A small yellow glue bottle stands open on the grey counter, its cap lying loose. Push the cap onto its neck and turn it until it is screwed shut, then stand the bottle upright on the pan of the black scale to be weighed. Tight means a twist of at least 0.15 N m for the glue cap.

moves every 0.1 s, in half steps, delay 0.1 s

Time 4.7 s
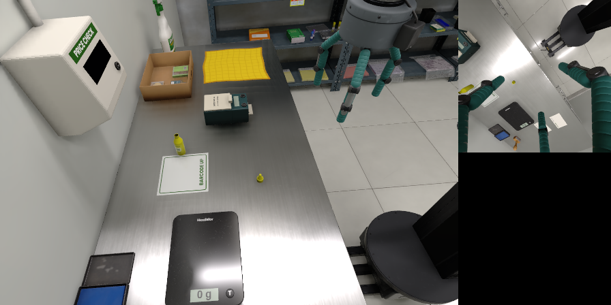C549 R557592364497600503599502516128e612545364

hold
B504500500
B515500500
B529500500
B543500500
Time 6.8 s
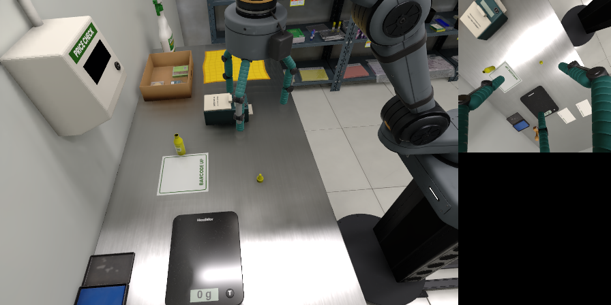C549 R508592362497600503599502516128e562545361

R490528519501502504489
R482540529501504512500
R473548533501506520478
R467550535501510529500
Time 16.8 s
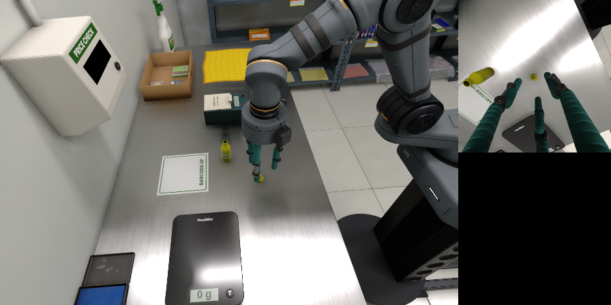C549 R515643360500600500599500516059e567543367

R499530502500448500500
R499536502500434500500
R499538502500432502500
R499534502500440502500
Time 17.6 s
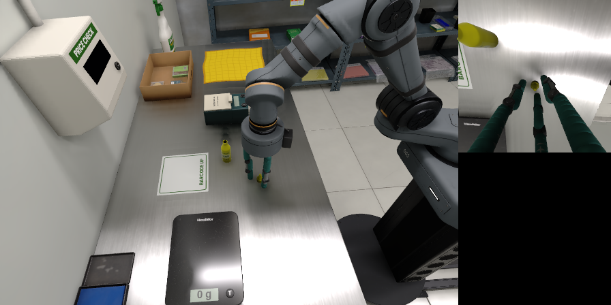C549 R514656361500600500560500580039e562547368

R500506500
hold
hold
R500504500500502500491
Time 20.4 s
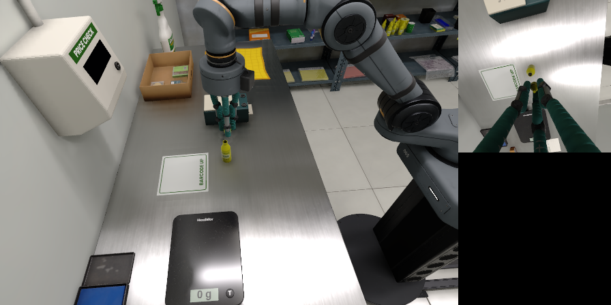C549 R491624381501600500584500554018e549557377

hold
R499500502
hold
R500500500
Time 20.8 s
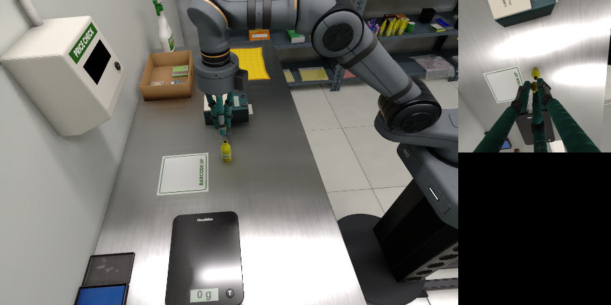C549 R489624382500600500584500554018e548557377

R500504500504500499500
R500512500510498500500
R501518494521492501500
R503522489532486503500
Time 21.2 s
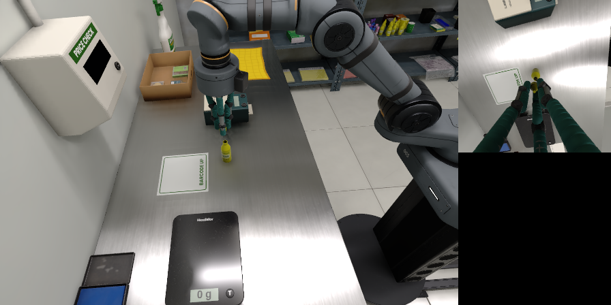C549 R489626383500600505583497555018e549556374

R505522486536484504500
R505522486537482501500
R504522493537484499500
R501520496533486498500
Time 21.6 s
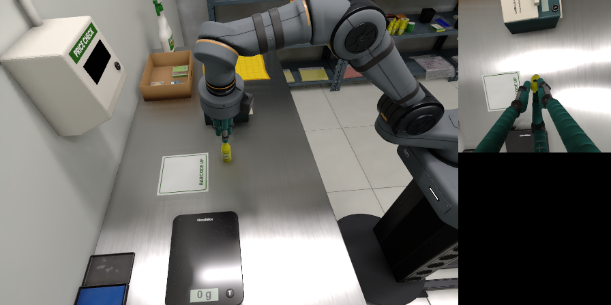C549 R490631380496595531576483563018e552553362

R500518498526490498500
R500516502522494499500
R500516502515496501500
R500512502
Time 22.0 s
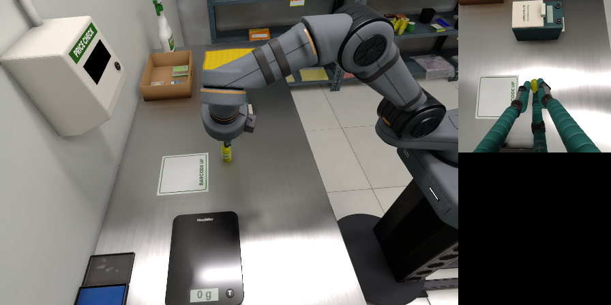C549 R490635380494587548571470563018e551555356

R501508504
R500502508
R500500508489500498500
R499500506472500496500
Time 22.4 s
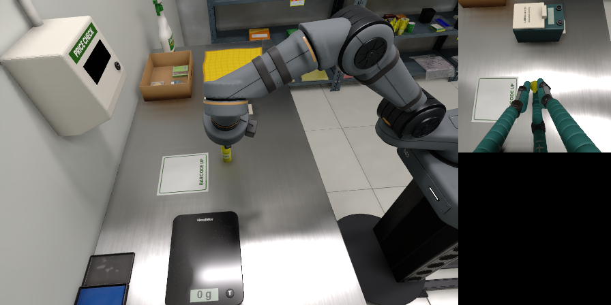C549 R490636381494587549571470564018e551555358

R500500508457500494500
R498500509453500493500
R498502507452500495500
R499502502453500495500
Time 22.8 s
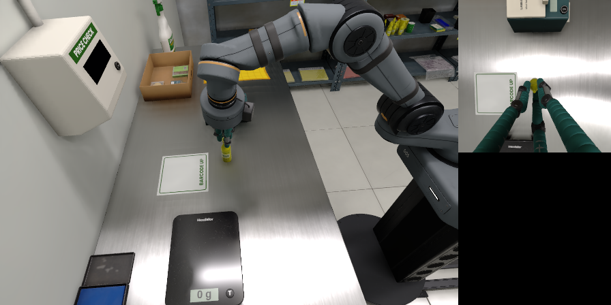C549 R490636382498598521570486570018e550555371

R499502502464498496500
R499504502481500498500
R500506498
R500508498
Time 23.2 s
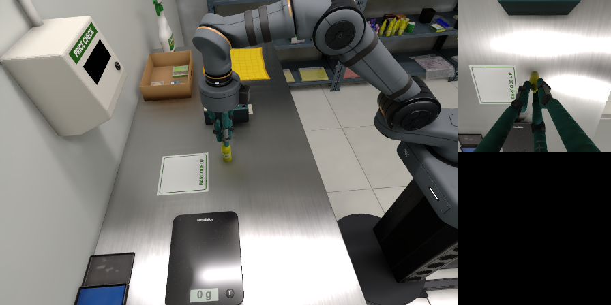C549 R490637383500600500570500571018e549558378

R500506500
R500506500
hold
hold
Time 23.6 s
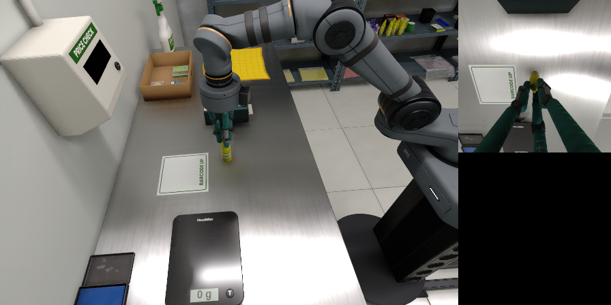C549 R490637382500600500570500571018e549557378

R500512500500520500500
R500518500500546500500
R500522500500572498500
R498524500500590498500
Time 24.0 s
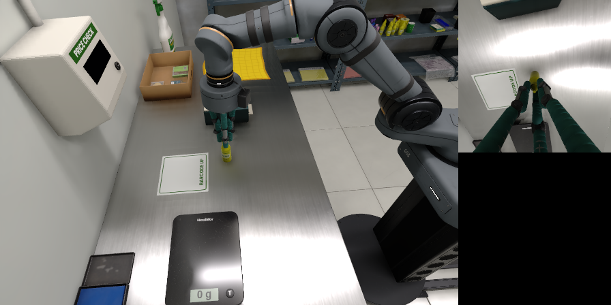C549 R490637382499600500589501546018e549557378

R498524500500604498500
R498524500499610496500
R498524500499610496500
R498524500500612498500
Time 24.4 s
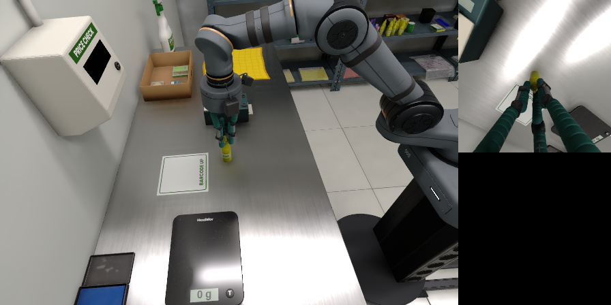C549 R490638382499600500595501469018e549557376

R498524500500610498500
R498524500498610499500
R498524500498612499500
R498524500497612497500
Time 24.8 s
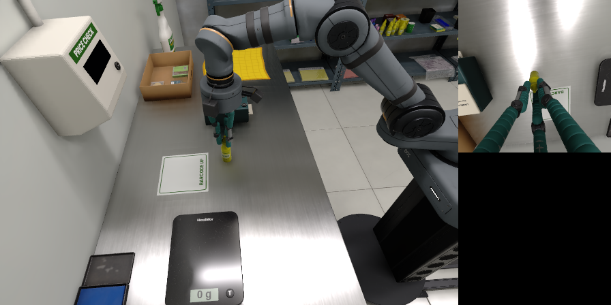C549 R490638382499600500542501409018e549556374

R498524500499612496500
R498524500500612498500
R499524502500612498500
R499524502498612499500
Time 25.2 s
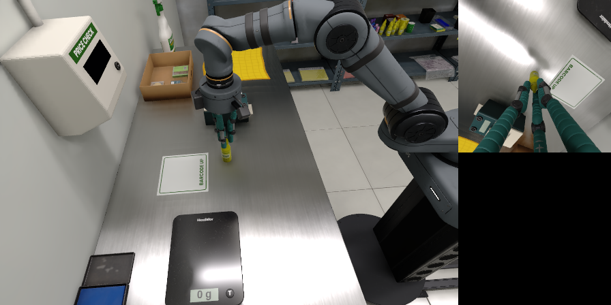C549 R490638382499600500461500408018e548557372

R499524502498612499500
R500524500500612498500
R498524500500610498500
R498524500500612498500
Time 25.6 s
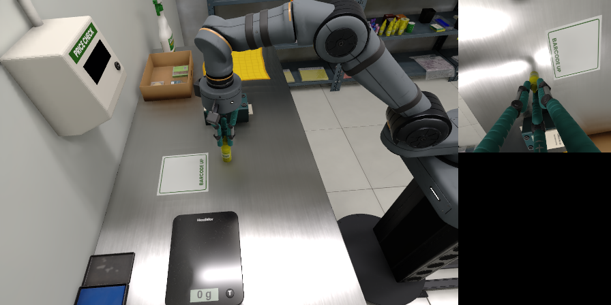C549 R490638382499600500406499466018e548558370

R500524500498612499500
R500524500498612499500
R498524500500612498500
R498524500500612498500
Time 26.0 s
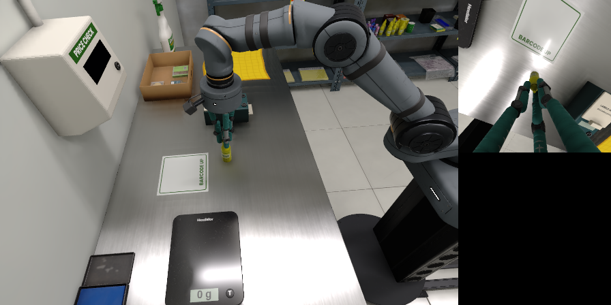C549 R490638382499600500412499547018e547559368

R498524500500612498500
R498524500500612498500
R498524500500610498500
R498524500500608498500
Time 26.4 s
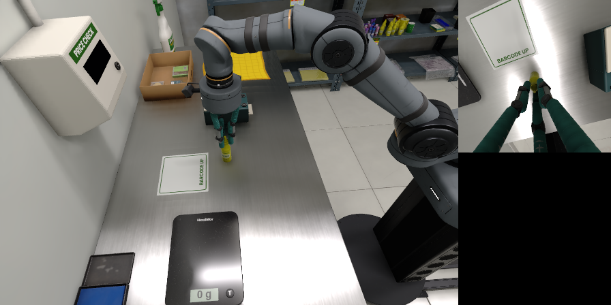C549 R490638382499600500475500597018e547561367

R498524500500602498500
R498524500500592498500
R498524500500572498500
R498522500500552498500
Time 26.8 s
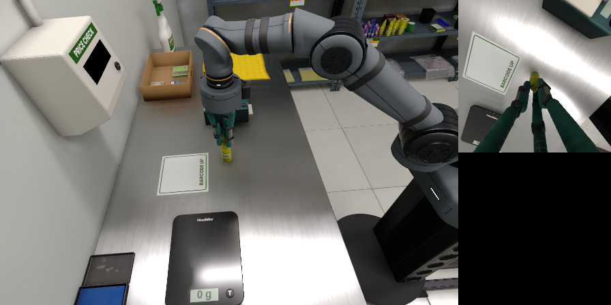C549 R490638382499600500539500592018e547563366

R498512500500530498500
R498502500500512498510
R498500500500502500509
R500500500
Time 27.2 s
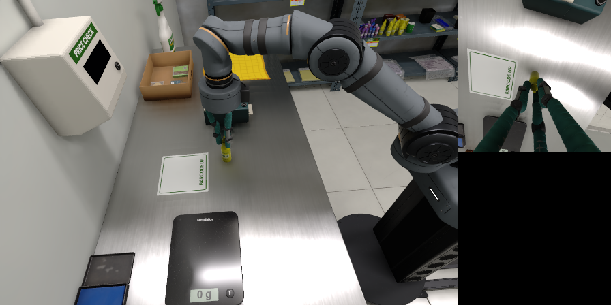C549 R490638383500600499551500586025e547564366

R502498500
R500498500500496500500
R498500500502472500500
R500500500502442500500
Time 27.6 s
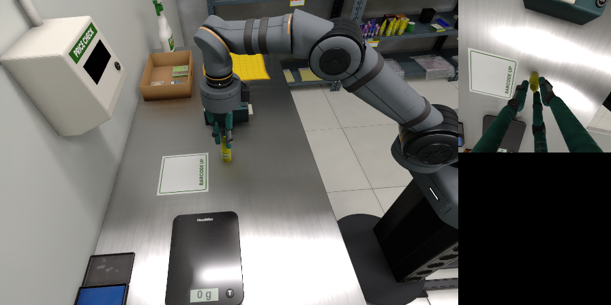C549 R490638383500600500543500590027e547563365

R502500500500416500500
R500502500500398500500
R498502500500392500500
R500500500500390500500
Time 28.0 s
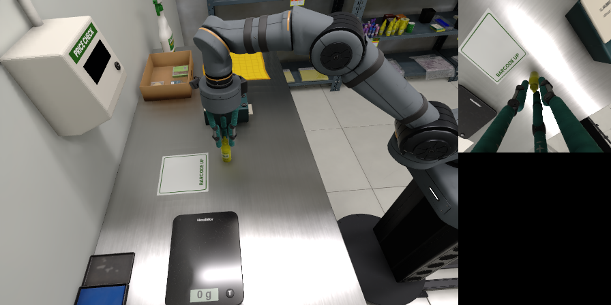C549 R490638382500600500474500596027e547561367

R500500500502390500500
R500500500502390500500
R500500500500390500500
R500500500500392500500
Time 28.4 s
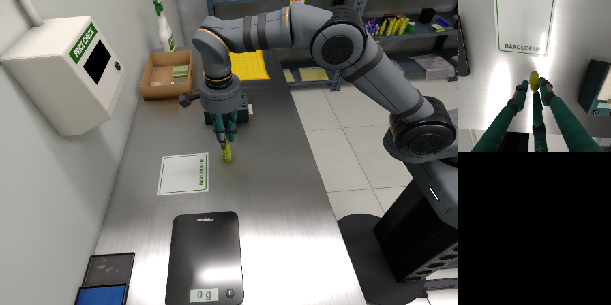C549 R490638382500600501411500545027e547559369

R500500500500400500500
R500502500500410500500
R500500500500432500500
R500500500498454500473
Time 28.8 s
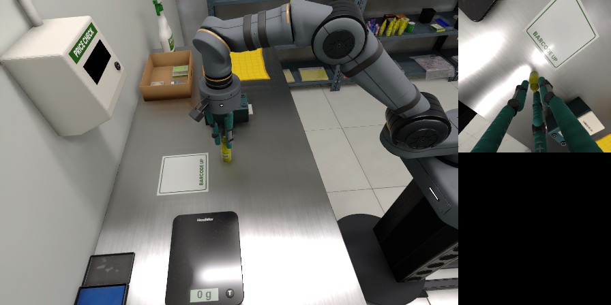C549 R490638383500600501402500481027e548557370

R500500500498476500500
R500500500500492500500
hold
hold
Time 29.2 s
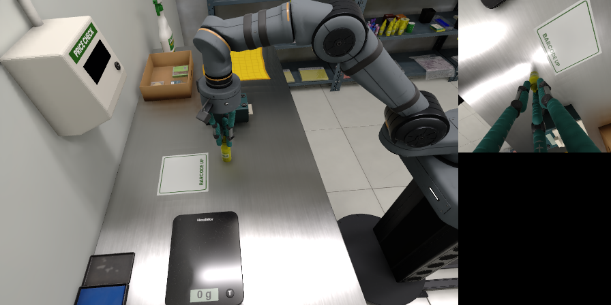C549 R490638382500600500405500470019e548557371

hold
R500502500
R500510500
R500518500500504500500
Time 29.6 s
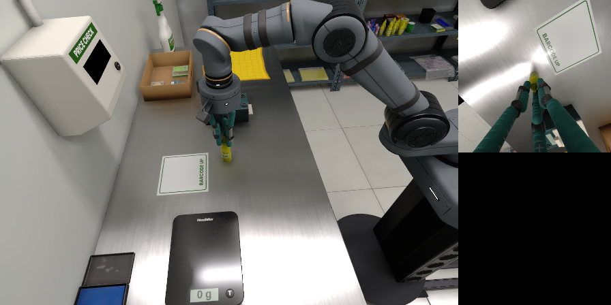C549 R490638382500600500405500470018e548557371

R500524500500520500500
R500530500500538498500
R500532500499564496500
R498534500497584497500
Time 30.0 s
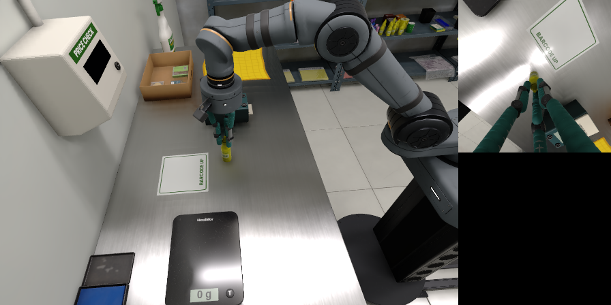C549 R490638383499600500400499498018e548557370

R498534499497596497500
R498534499499604496500
R498534499499606496500
R498534499497604497500
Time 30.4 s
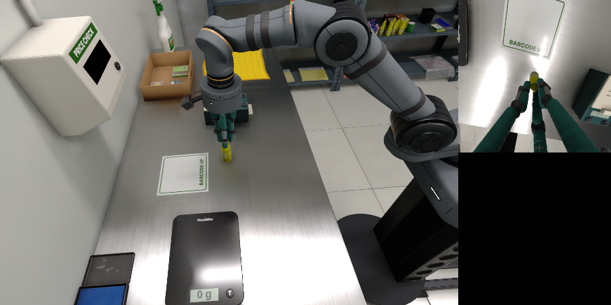C549 R490638383498600501424498565018e548559368

R500534498497596497500
R500534498497584497500
R500534498497566497500
R500534498497548497500
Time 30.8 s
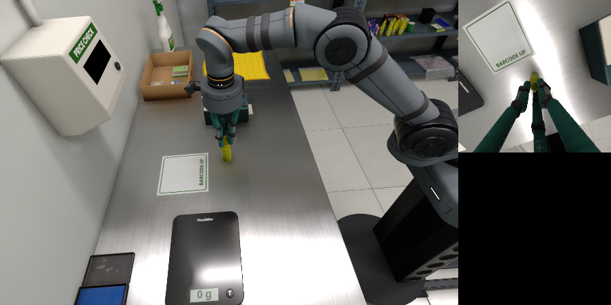C549 R490638383498600501475499597018e548560367

R498534499499526496500
R497534497499510496500
hold
R497534497497502497500
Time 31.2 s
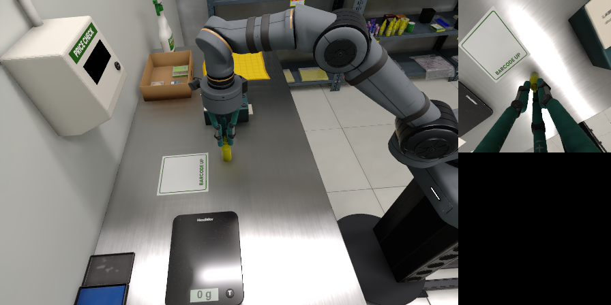C549 R490638383498600501486499599018e548560367

hold
R497532497
R499518496
R499502496497502497515
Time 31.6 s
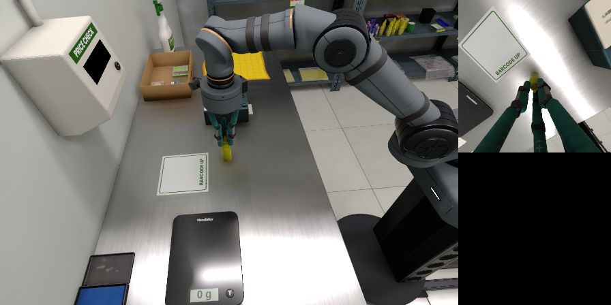C549 R490638383499600501487499599018e548560367

R499500496
R500500500
hold
hold
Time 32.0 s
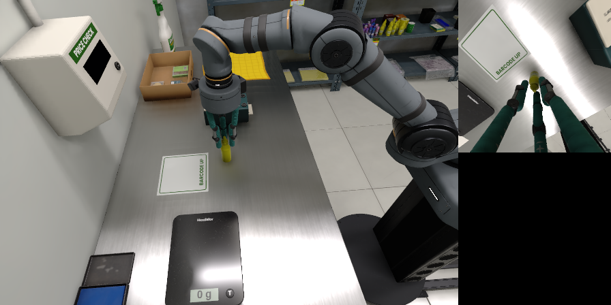C549 R490638382500600500488500599033e547560367

hold
R500500500500500502521
R502502500504500509500
R504506499508500517500
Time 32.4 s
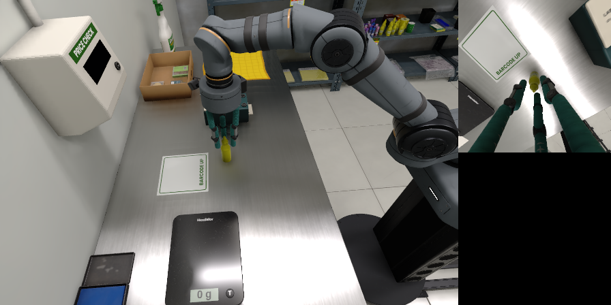C549 R490638383497600501487499599044e549559366

R505508497510500524500
R505508497514500532500
R506510499514500534500e571472446
R506510499514500534500e566480451
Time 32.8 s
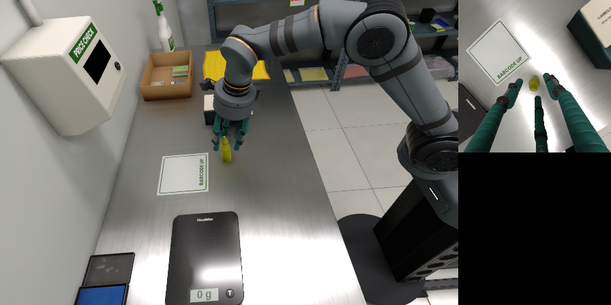C549 R491640382476597509489488599054e563551356

R506512499516500533500e560480459
R506512499516500533500e553484464
R504512499514500534500
R502512500514500534500
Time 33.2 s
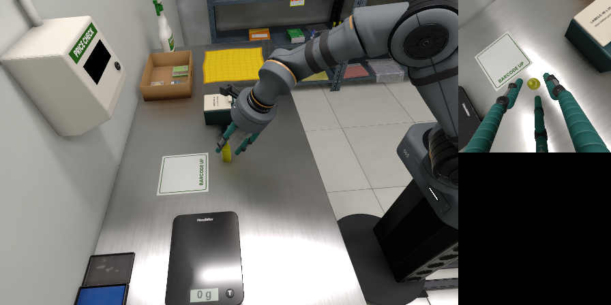C549 R493643381453586519494475597054e574548348

R502514501516500533500
R502516501516500531500
R502514501513500530500e514522490
R501510504511500526500
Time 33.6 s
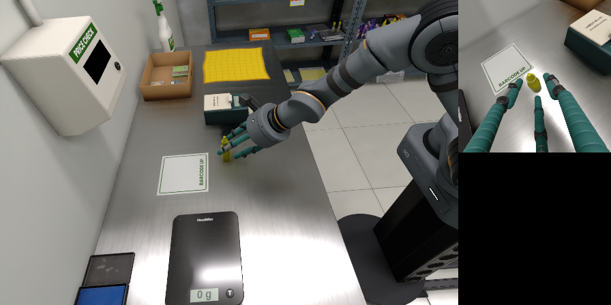C549 R493647381434570527501465594054e579551345

R500508502509500520500
R499506502508500515500
hold
hold
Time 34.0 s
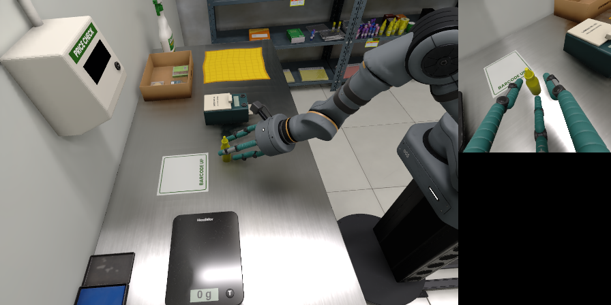C549 R494648381427561530505461592054e579554345

hold
R500500500
R500500500500500500494
R498500499
R495500497500500500476
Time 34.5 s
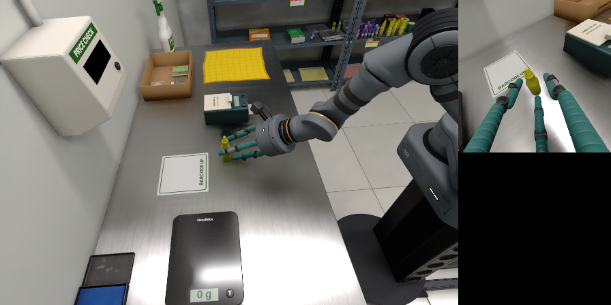C549 R493648381427561530505461592050e579554345

R495500497
hold
hold
hold
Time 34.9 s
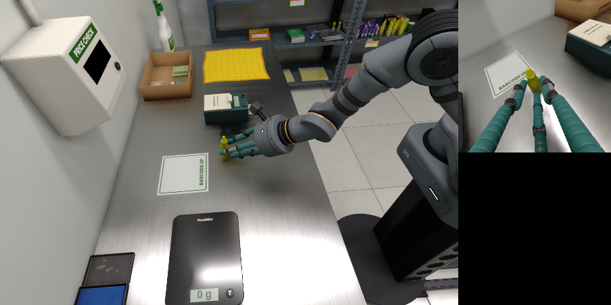C549 R493648381427561530505460592034e579554345

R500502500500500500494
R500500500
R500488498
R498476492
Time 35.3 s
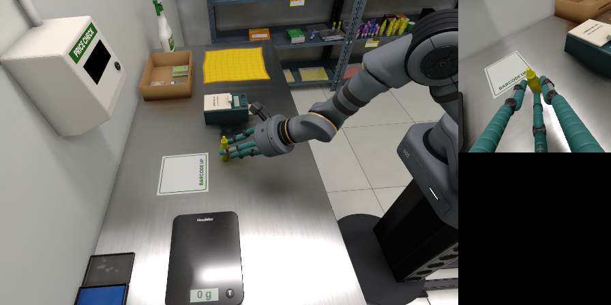C549 R493647381427561530505460592034e579554345

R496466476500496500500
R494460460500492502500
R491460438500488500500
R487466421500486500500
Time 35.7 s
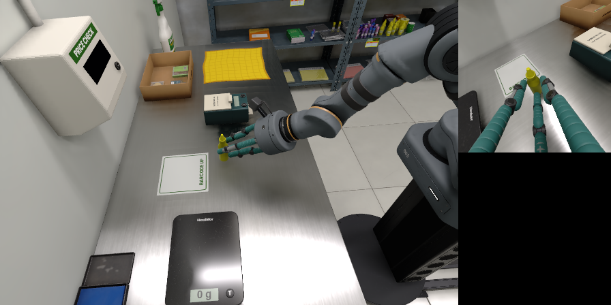C549 R491639373425561526500461592035e584549340

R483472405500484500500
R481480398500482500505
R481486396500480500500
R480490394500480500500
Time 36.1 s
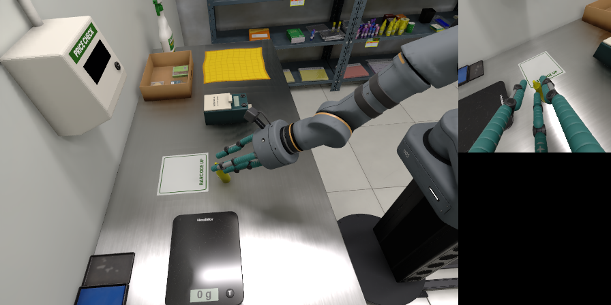C549 R488634351422561517488460591035e587547332

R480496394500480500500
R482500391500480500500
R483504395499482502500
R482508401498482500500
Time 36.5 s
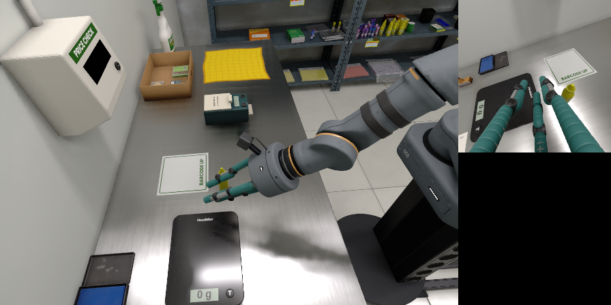C549 R484634328421561506476460588030e586548324

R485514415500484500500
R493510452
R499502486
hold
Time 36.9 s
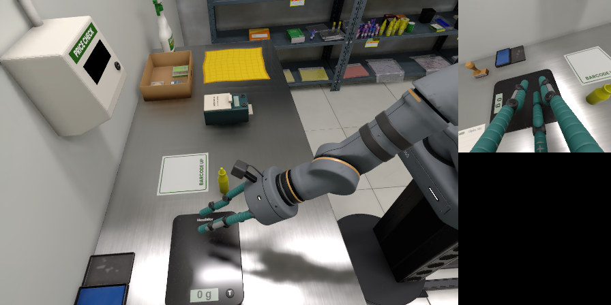C549 R482636317421561500470460586030e584550320

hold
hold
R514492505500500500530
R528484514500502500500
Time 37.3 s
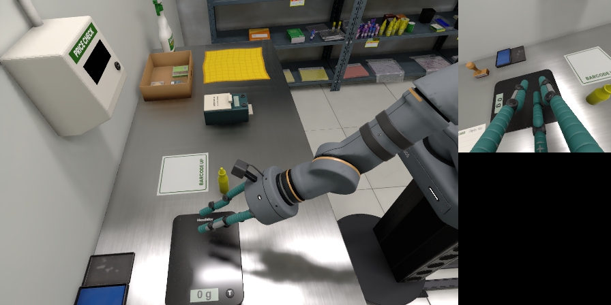C549 R483635317421561500470460587031e585550321

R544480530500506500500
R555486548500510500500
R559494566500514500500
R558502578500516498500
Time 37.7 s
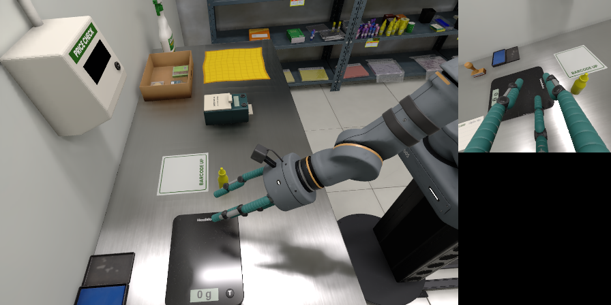C549 R494632327420560505476460588060e594545323

R550514587500518498500
R538524588500518500500
R517534580502514500500
R496542567502510500500
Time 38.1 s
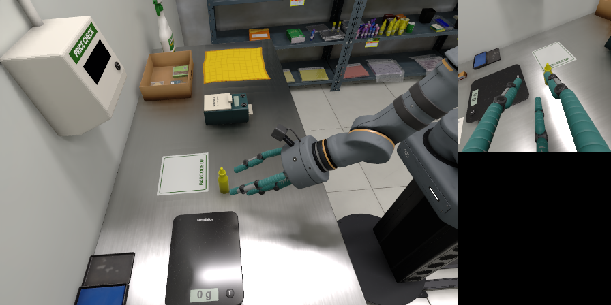C549 R502636345422560514486460591060e595544329

R475544547500506500497
R463540527500502500500
R464534513502500500496
R469526508
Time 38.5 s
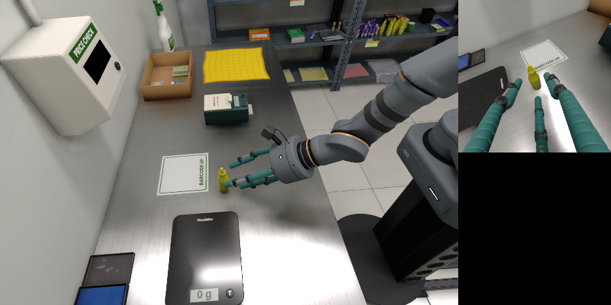C549 R496645352422561516488460591056e585550333

R477518506500500500500
R484512502
R492506502
R498502500
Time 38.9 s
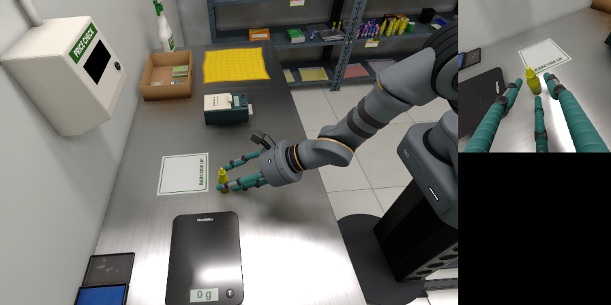C549 R492648353422561516488460591056e580553334

hold
hold
R500500500500500500492
R498500499
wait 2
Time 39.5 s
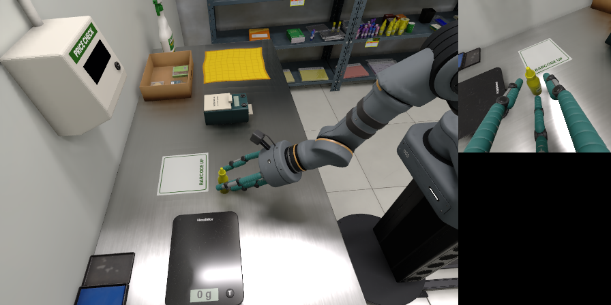C549 R491648353422561516488460591048e580553334

hold
R500500500500500500482
hold
hold
